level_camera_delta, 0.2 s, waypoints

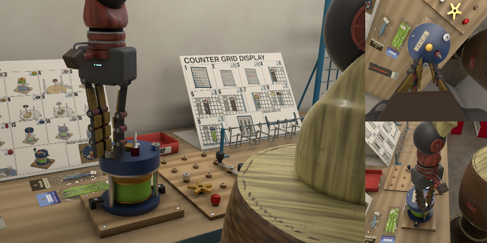R -127 231 634, 0 100 0, 91 0 -41, 22. Camera 385, 1 28 96, 100 -2 0

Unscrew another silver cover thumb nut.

R500500500500559500500
